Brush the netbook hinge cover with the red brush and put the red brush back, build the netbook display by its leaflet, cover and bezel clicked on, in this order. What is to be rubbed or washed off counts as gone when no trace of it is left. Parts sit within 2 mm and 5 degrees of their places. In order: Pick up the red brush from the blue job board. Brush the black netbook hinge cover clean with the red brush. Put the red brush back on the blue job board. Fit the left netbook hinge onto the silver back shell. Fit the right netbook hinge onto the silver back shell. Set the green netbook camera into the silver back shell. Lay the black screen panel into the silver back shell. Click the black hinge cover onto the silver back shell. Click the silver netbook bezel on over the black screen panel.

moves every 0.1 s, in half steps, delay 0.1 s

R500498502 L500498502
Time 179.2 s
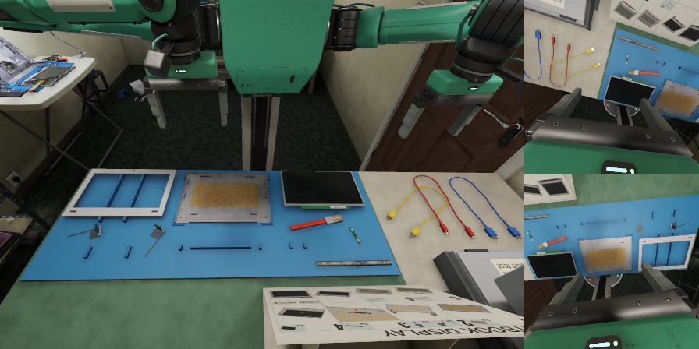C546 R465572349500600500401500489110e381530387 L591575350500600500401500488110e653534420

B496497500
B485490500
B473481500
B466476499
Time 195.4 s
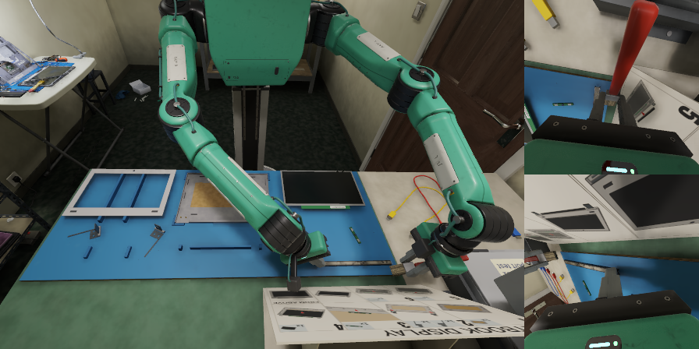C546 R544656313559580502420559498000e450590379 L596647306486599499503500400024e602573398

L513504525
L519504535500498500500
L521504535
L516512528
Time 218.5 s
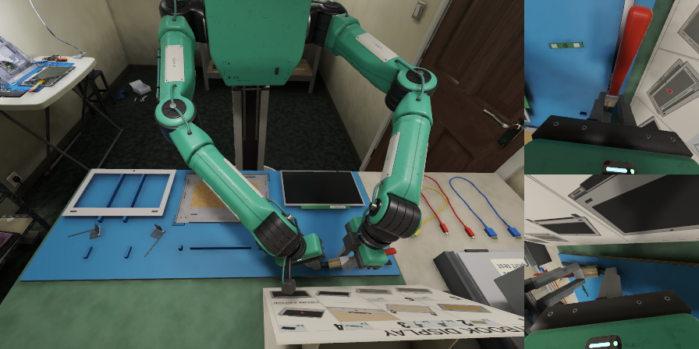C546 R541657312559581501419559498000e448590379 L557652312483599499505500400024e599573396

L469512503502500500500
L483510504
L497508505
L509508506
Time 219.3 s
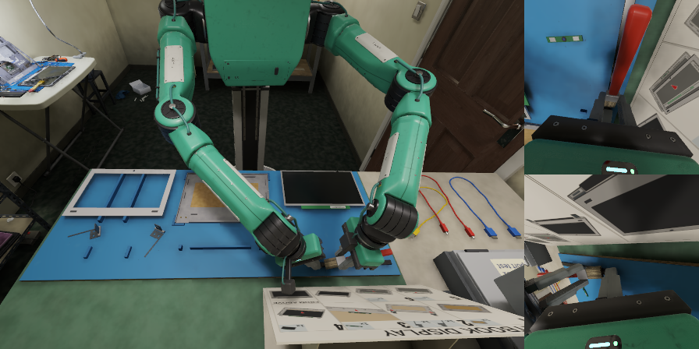C546 R541657312559580501420559498000e448590379 L557652312481598499504500400024e600573397

L516480504
L518460502
L526446502500500498500
L530450503
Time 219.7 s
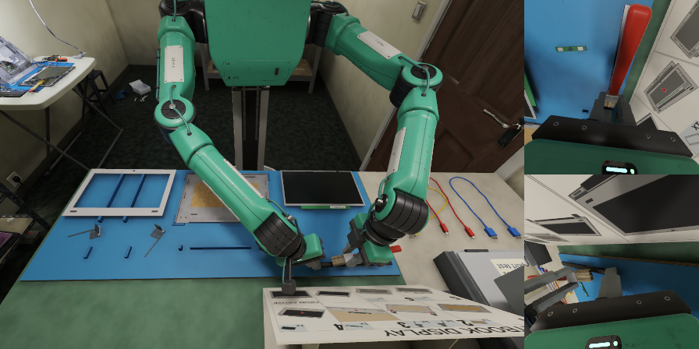C546 R541657312559581501420559498000e448590379 L562646312484599500505500400024e603569398

L524462503
L512482503
L503494503
L500498502
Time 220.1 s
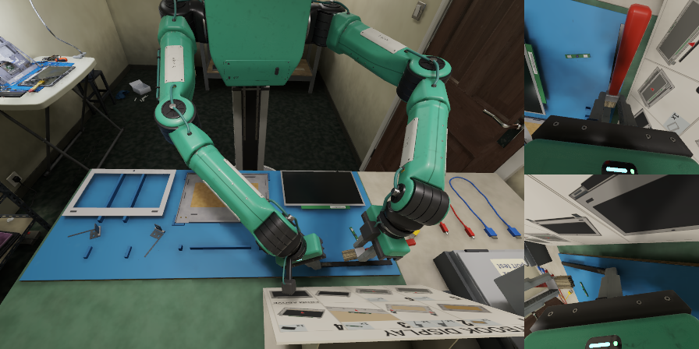C546 R541657312559581501420559498000e448590379 L565641313484599500505501400024e606566399

hold
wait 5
L495508503500500498500
L489518502501500496500
L481530502499500496500
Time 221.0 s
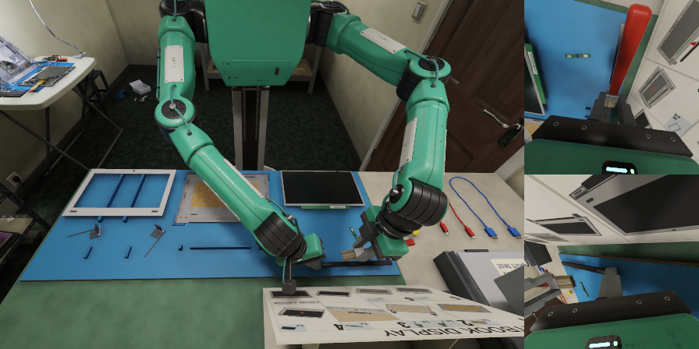C546 R541657312559581501420559498000e448590379 L564642313485599500505501400024e604567398

L479536501499500494500
L481538502
L487536501
L495528503
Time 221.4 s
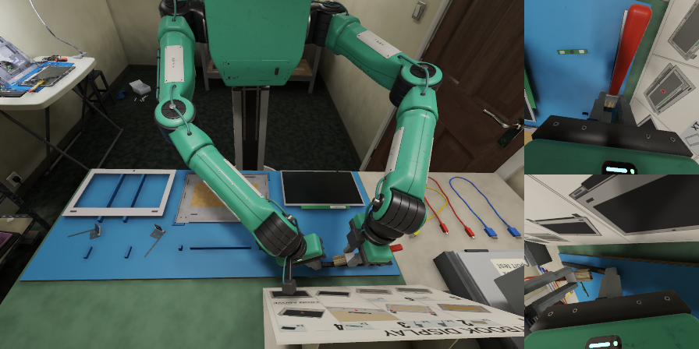C546 R541657312559580501420559498000e448590379 L560650313488599500505501400024e601571397

L500518502
L500508502
hold
hold
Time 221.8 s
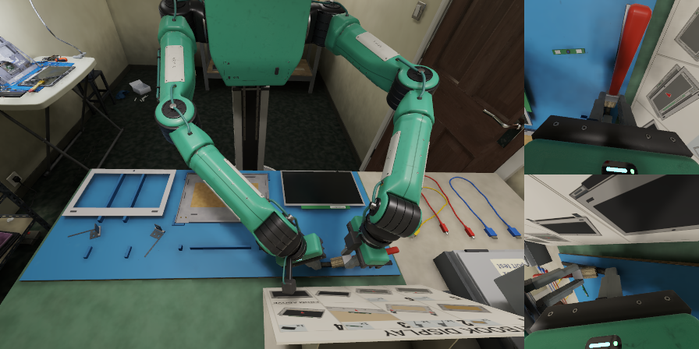C546 R541657312559580501420559498000e448590379 L560652313487599500505500400024e600572397

L492508500
L482508500
L471508500
L465510500
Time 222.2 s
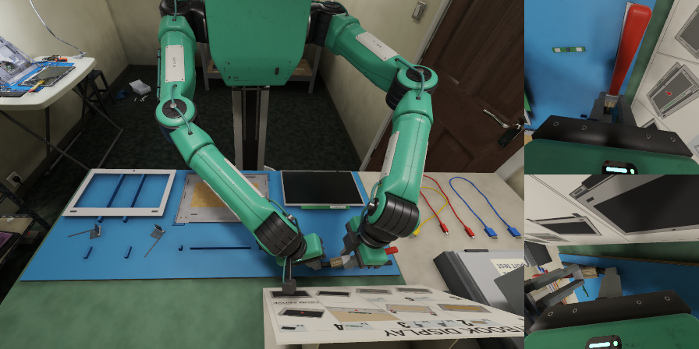C546 R541657312559581501419559498000e448590379 L558652312488599500505500400024e599572396

L465510502
L469510503502500502500
L485510505
L501508504
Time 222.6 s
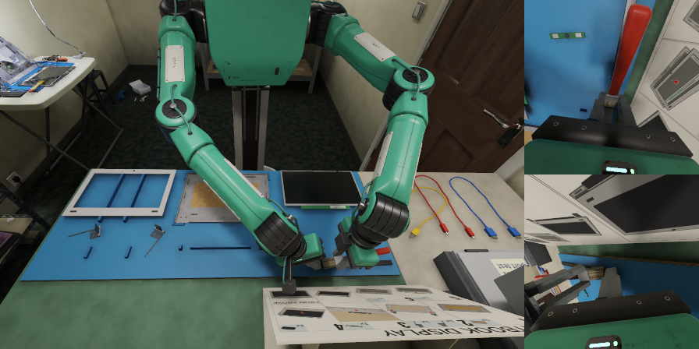C546 R541657312559581501419559498000e448590379 L554652312487599500505501400024e597572395

L511506505500502498500
L518506504
L523506505
L525504506
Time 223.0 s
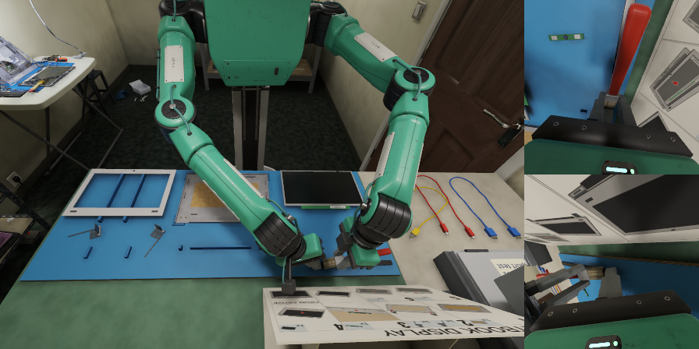C546 R541657312560580501420560498000e448590379 L556652312486599500504500400024e598572396

L521492505
L518480502
L520458501500500498500
L528446502500500498500
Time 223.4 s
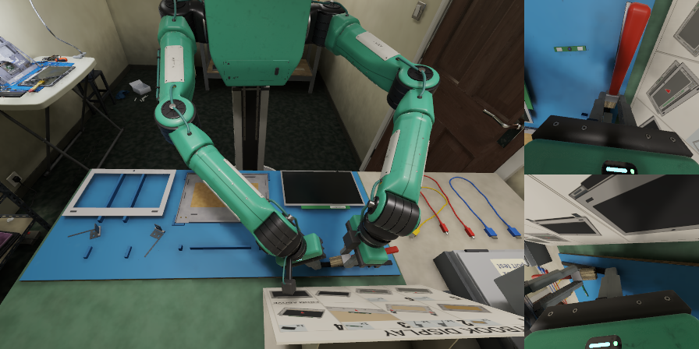C546 R541657312559581501420559498000e448590379 L561648313488599500504501400024e601570397

L528450504500500498500
L522464503
L512482503
L504492501
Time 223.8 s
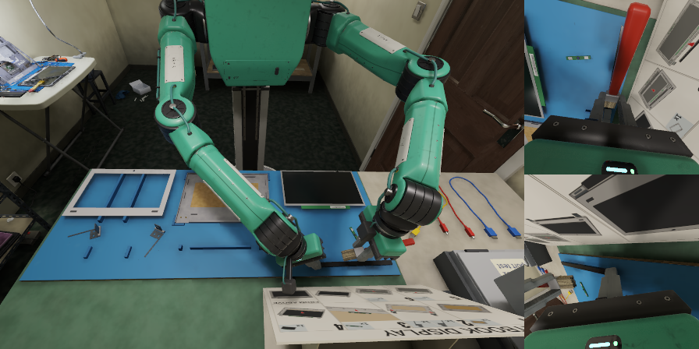C546 R541657312559581501419559498000e448590379 L565641313489599500504501400024e605566398

hold
hold
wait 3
R501494504 L499500504500490498500
R501478504 L498500510503478495500
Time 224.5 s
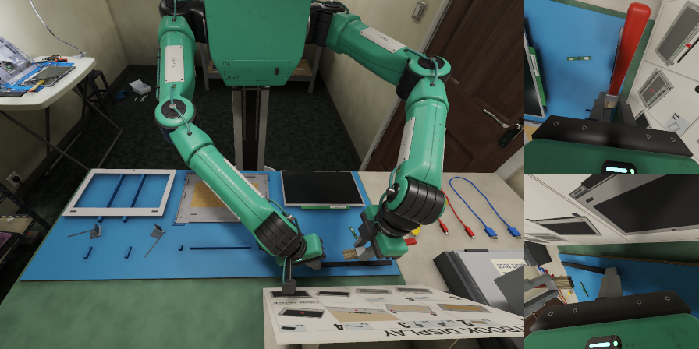C546 R541657312559581501419559498000e448590378 L565641313489599500507501400024e605565398

R490452506503504503500 L496500516504466493500e493488494
R473436508507510504518 L495498521505454489500
R452440512513518505500 L492498525505444487500
R435460514517526506500 L492498525505436487500
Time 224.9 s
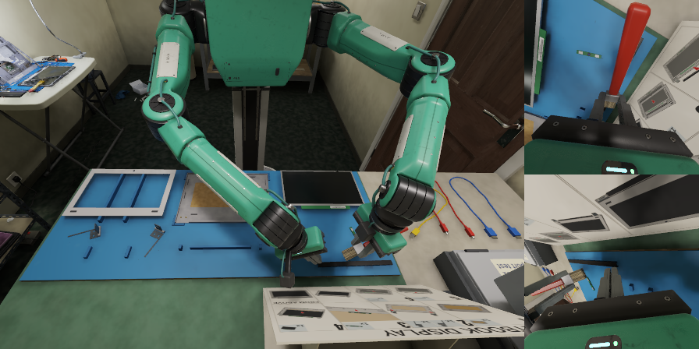C546 R537646313557582501418557507018e438583376 L565641316496600501539503408024e605562398

R423478513521532509500 L494502525504434484500
R415490513524536510500 L494502525502434484500
R400494516528544512500 L494500527502432484500
R384496521529550515500 L494500527500432484500
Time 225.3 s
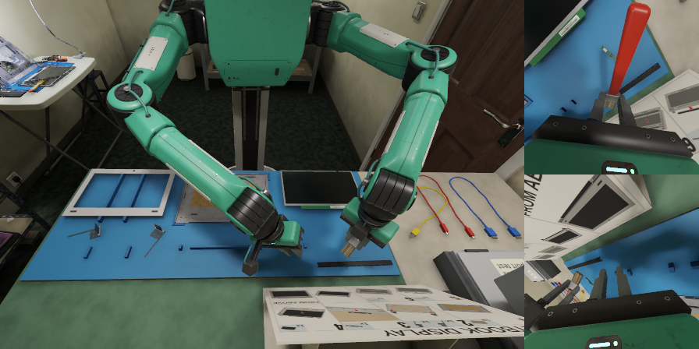C546 R519644315551586501421547539018e421578375 L564642321506600503578498437024e605559398

R376496521529554515500 L492502527498434483500
R372498522529558515500e415466513 L492500527496434483500
R372496522529560515500 L494500527493432484500
R372496522527560516500 L496500528491432484500
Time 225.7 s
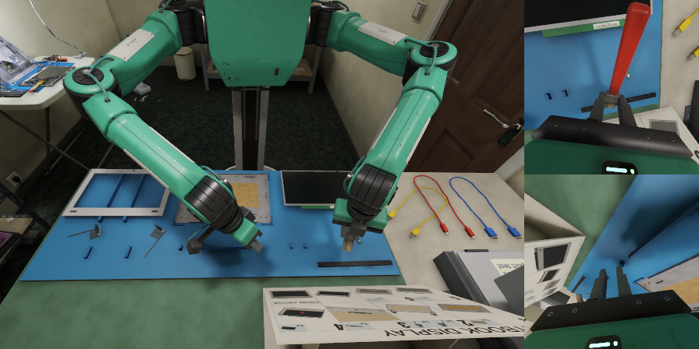C546 R492643320542591500441527577018e400570379 L562642327515599505597486482024e603557397

R372496520525560516500 L496502526490434481500
R372496520525560516500 L494500525490434481500e479490491
R372498520523562516500 L494500525488434483500e481490492
R372496522521562517500 L496500526486436482500e481490492
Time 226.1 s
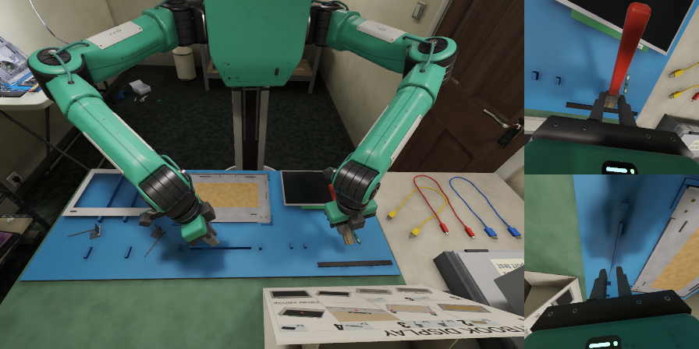C546 R465643324532595500480506598018e383564386 L561643331525597507592474531024e601554396

R374496523519562517500 L496502528484436480500e481498492
R374494521517564516500 L496500528482436480500e481500492
R374496521515564516500 L496500526480436481500e481498492
R374496521513564515500 L496500526480436481500e479496491
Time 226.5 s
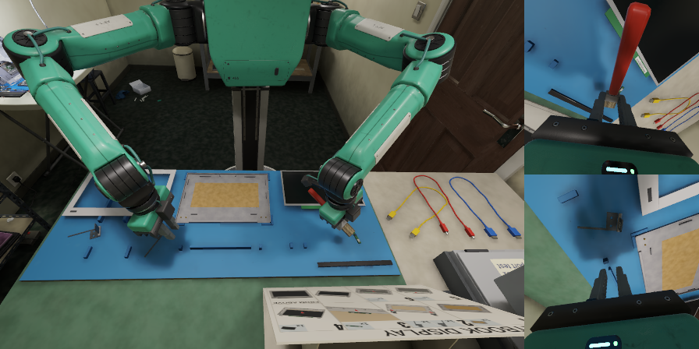C546 R438642328521598500526494596018e369559396 L560643337535593508563470572024e598552395

R374494521511564517500 L496498526478438481500
R376494521509564516500 L496500526476438480500
R376496523509564516500 L498502526474438480500
R378496522507564516500e464488543 L496500526474440480500
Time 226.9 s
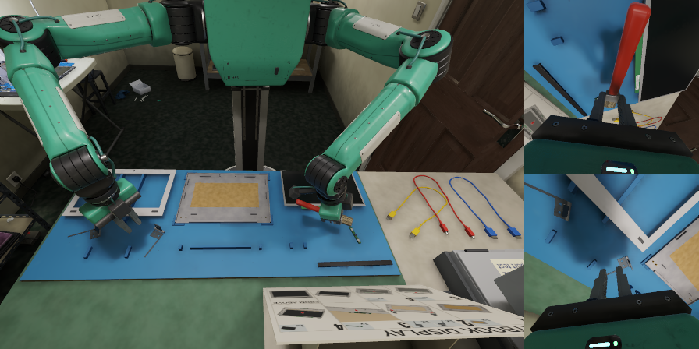C546 R411642332510599500568493573018e358556407 L559643342544589510520479596024e595551394

R387496519505560515500 L496500526474444480500
R402494517501552513500 L497506524473448482500
R427494512500538510500 L498524518479460485500
R453496510501524506500 L499544514488474491500
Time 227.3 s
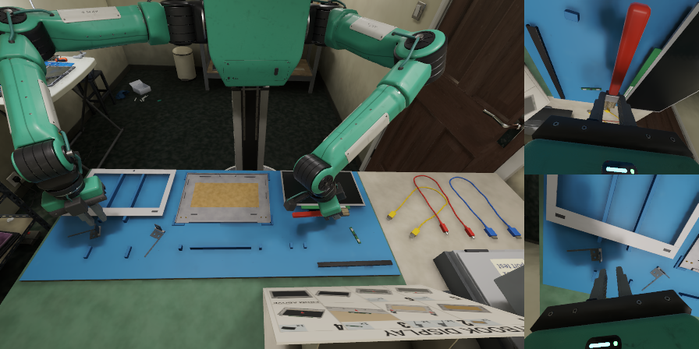C546 R390641335502600500591499542018e351555416 L558646346551585511482497598024e592552392

R478498505501512504500 L503556507493486496500
L503554503
L502540502
R503496503 L502526502
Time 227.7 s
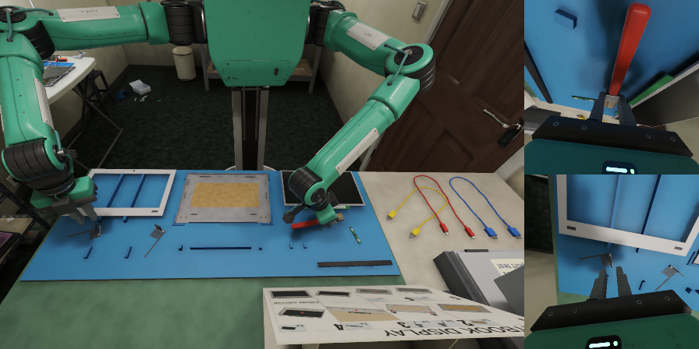C546 R387641336500600500593500537018e351555416 L558657347552584512476501597024e589559391

L502510502
L502504502500500500510
hold
L501504504
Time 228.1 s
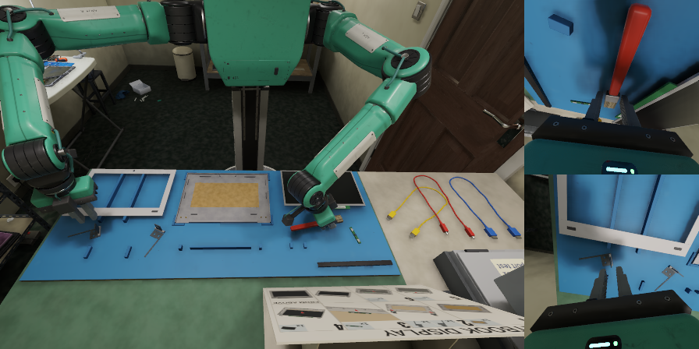C546 R387641336500600500593500537018e351555416 L558658346552584512476501597033e589560391

hold
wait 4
R506496501
hold
R506496501
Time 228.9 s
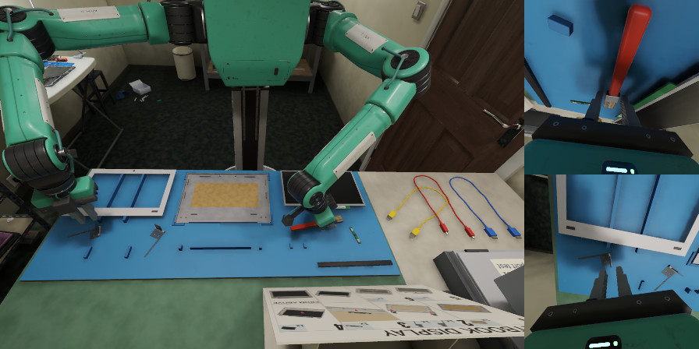C546 R387641336500600500593500537018e351555416 L558658346553584512476501597033e588560391

hold
hold
R502498502
R502504502 L501500504
R500514502 L501490504
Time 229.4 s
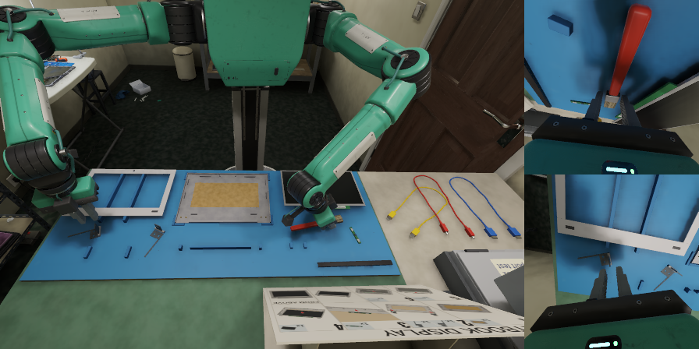C546 R388641336500600500593500537018e351555416 L558658347552584512476501597033e588560391

R497530503 L501476504e504484501
R495548503498500500500 L502462502e502476500
R497552503 L502456502e505472503
R499542504e512512484 L502458502e505476503
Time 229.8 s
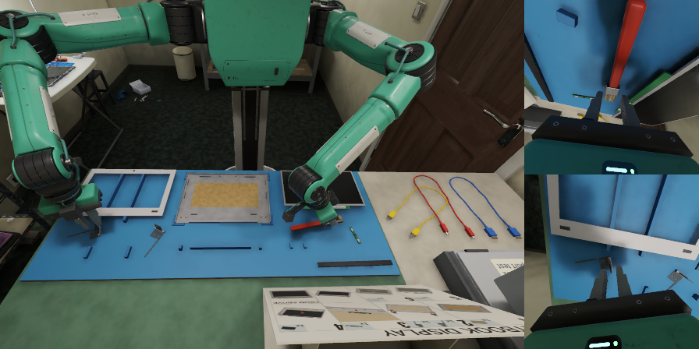C546 R387651336500600500593500537018e352558415 L558651347552584512476501597034e590555392

R502522502 L502460500e505480503
R502506500 L504466501e503482503
L503476503
hold
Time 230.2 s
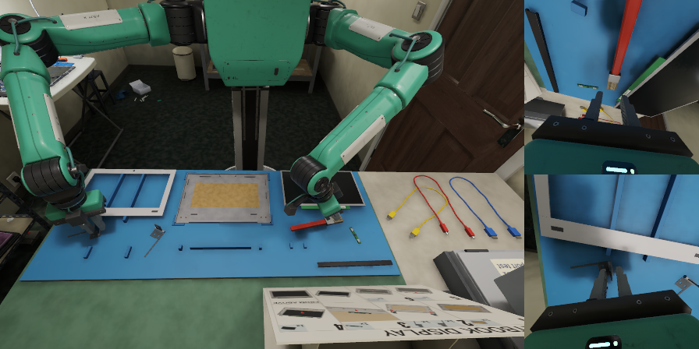C546 R387654336500600500593500537018e353558413 L558644347552585512476501597034e591551392

R502496502
R502496502500500500482
hold
hold
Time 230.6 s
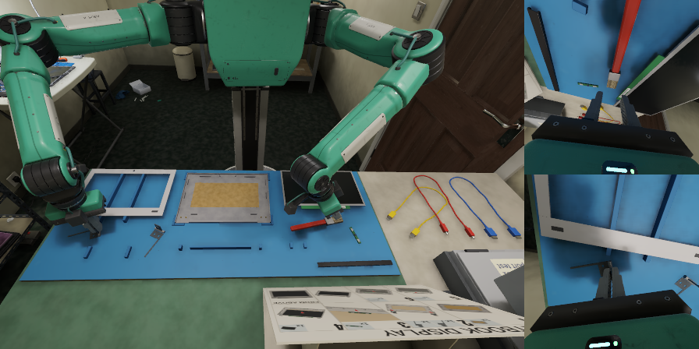C546 R386654336500600500593500537002e353558413 L558644347552584512476501597034e591551392

hold
R502498502
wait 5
L503498503
hold
L503496503
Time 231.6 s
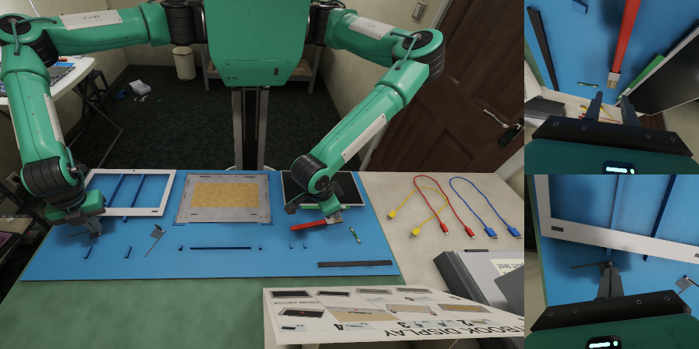C546 R386654336500600500593500537001e353558413 L558644347552584512476501597034e591551392

hold
hold
R502484502 L504500501503508503500
R503466503 L506500499509518506534
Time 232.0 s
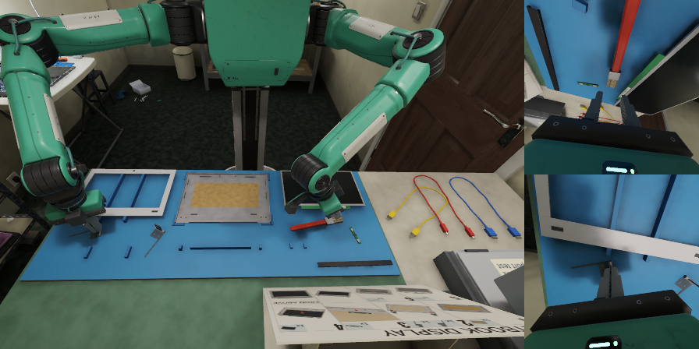C546 R386653336500600500593500537001e353558414 L558644347552585512478500598034e592550393

R514448503500506500500 L511500498516532512500
R525440506500512500500 L513500497521542515500
R544448506500520500500 L513500495527552518500
R560466507500528500500 L514500493529558519500
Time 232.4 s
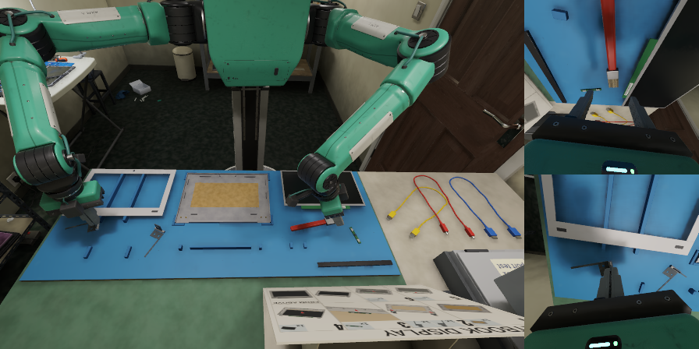C546 R391643336500600499596500529001e352555415 L560644346546588511508484598068e596551394

R574482509500534500500 L516502493527562518500
R584492509500538500500 L518502494524562520500
R600496510500544500500e540490452 L516500493524562520500
R614496514500552500500e550486444 L516500493523564517500
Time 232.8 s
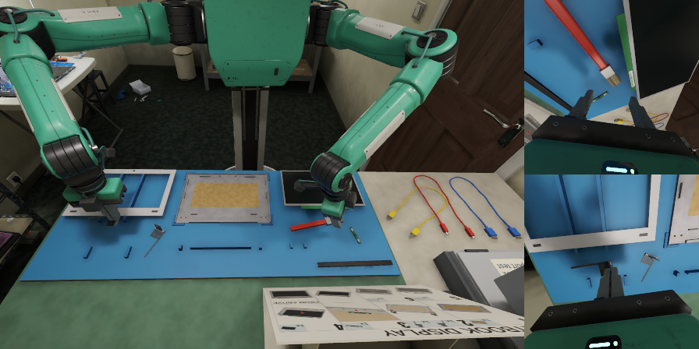C546 R409641338500600499600500501001e357553409 L564645343538592509553470580068e602551397

R624496514500556500500 L516502493523564517500
R626498514500558500500 L515502495520564519500e520500511
R626498514500558500500 L514500493518566519500e520502511
R626496514500558500500 L516498493516566518500e520504511
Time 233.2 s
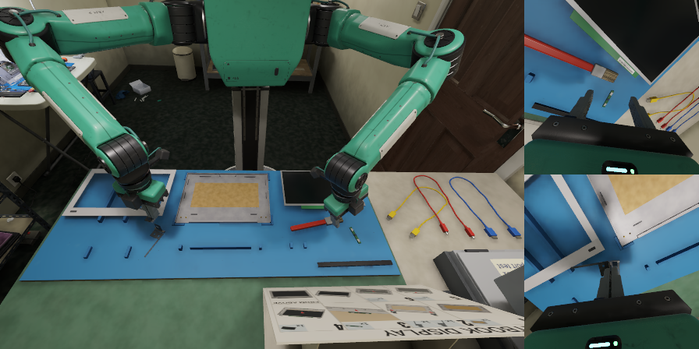C546 R432641340500600499594500465001e365551400 L566645342531595507583469547068e606551399

R626496514500560498500 L515500495517566516500e518508510
R626498514500560498500 L516500493515568516500e518510510
R624498514500558500500 L514500493512568517500
R624498514500558500500 L514500493511566517500
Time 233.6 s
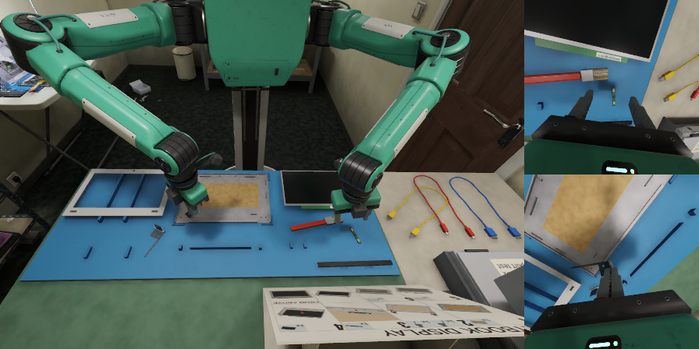C546 R462640342500600500567500426001e386551385 L570646340522598505597479491068e612553402

R626498514500560500500 L516500493509568514500
R624498514500558500500 L514498493507568514500
R618496512500556500500 L514498493507568516500
R606498512500552500500e596502475 L513500495507568516500
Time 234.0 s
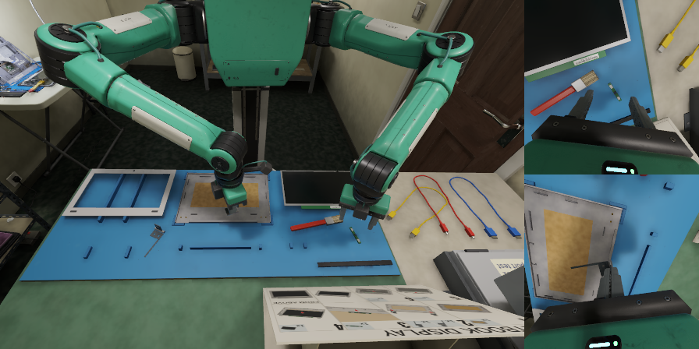C546 R488640345500600500530500405001e407552376 L573646338513599503582491444068e617555406

R588502510498542500500 L514500493503568513500
R566506507498532500500 L512498492501568513500
R543524508500522498500 L510496494501564513500e510506509
R528538504500514498500 L507496495500556510500
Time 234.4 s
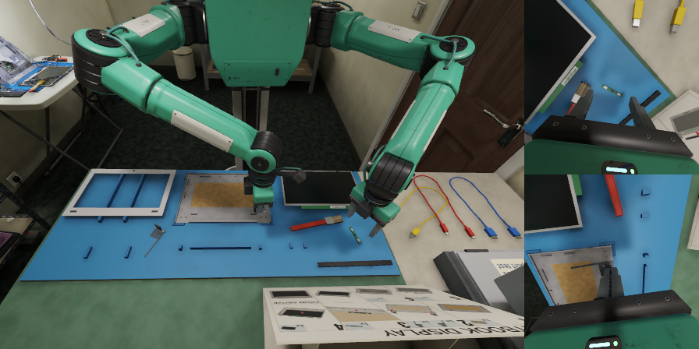C546 R503642346499600500507500400001e419552374 L576646336505600501552498414068e620557408

R514540503 L507498495498542508500
R503532503498502500500 L504500499499528506500
R498518502 L502498500500514502500
hold
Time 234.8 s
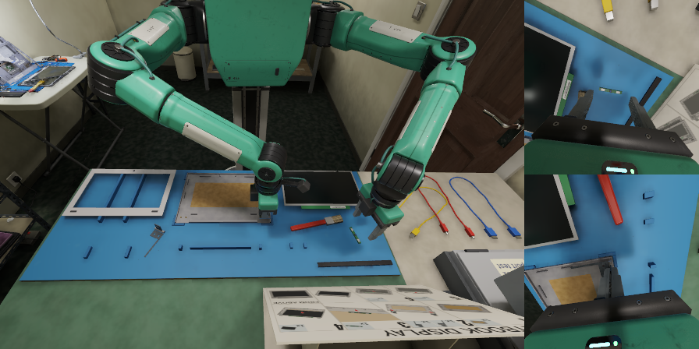C546 R506650346500600500502500400001e424558373 L577646335500600500525500403068e623558410

hold
hold
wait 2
L495498503
R496498501 L493498503
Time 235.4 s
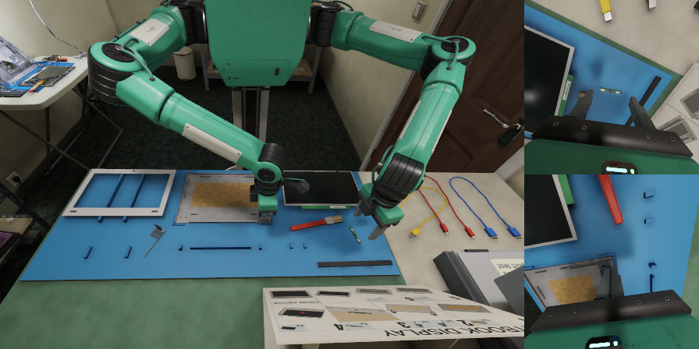C546 R506650346500600500502500400001e424558373 L577646335500600500526500403068e623558410

hold
hold
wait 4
R500504502
R500512502502500500500
